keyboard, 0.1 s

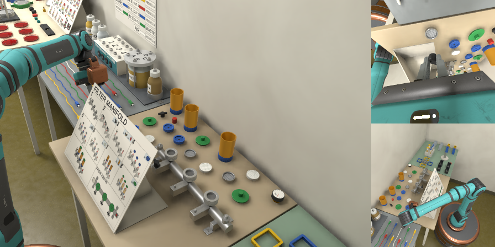R -301 763 1133, 32 85 -41, 78 1 63, 17. Base. Camera 901, 3 61 80, 100 -5 0

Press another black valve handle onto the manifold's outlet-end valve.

> d21 r19 w5 q6 x7
